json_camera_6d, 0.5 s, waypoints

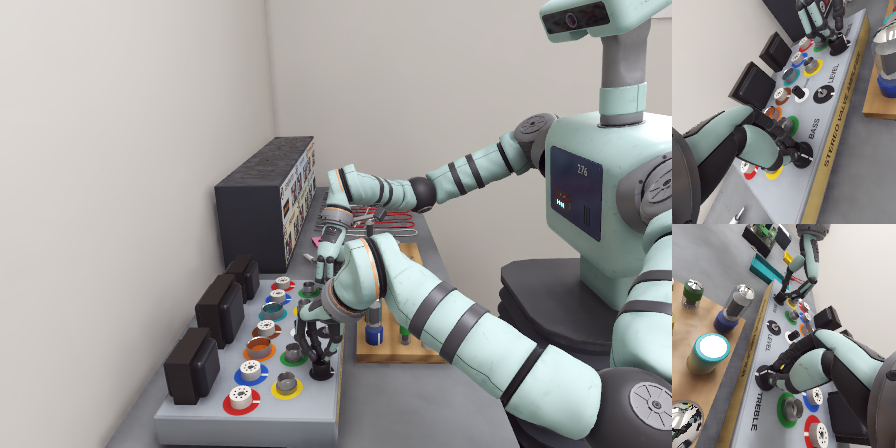R -7 119 835, 3 94 34, -44 32 -84, 7, tips 12 29 105, 18 49 105, 3 49 105. L -22 196 639, 2 94 35, 82 18 -55, 3, tips 13 -32 103, 17 -47 105, 4 -49 105. Base. Camera 494, -3 -94 -35
{"right": {"position": [-0.007, 0.119, 0.835], "rotation": [0.898, 0.128, -0.421, -0.439, 0.316, -0.841], "gripper": 0.007, "thumb": [0.012, 0.029, 0.105], "index": [0.018, 0.049, 0.105], "middle": [0.003, 0.049, 0.105]}, "left": {"position": [-0.022, 0.196, 0.639], "rotation": [0.575, -0.300, 0.761, 0.817, 0.184, -0.546], "gripper": 0.003, "thumb": [0.013, -0.032, 0.103], "index": [0.017, -0.047, 0.105], "middle": [0.004, -0.049, 0.105]}, "base": [0.000, 0.000, 0.000]}

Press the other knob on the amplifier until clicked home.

{"right": {"position": [-0.009, 0.139, 0.842], "rotation": [0.898, 0.127, -0.421, -0.439, 0.318, -0.840], "gripper": 0.007, "thumb": [0.012, 0.030, 0.104], "index": [0.018, 0.049, 0.105], "middle": [0.003, 0.049, 0.105]}, "left": {"position": [-0.021, 0.198, 0.639], "rotation": [0.576, -0.301, 0.760, 0.817, 0.172, -0.551], "gripper": 0.000, "thumb": [0.013, -0.034, 0.103], "index": [0.018, -0.046, 0.104], "middle": [0.004, -0.047, 0.105]}, "base": [0.000, 0.000, 0.000]}
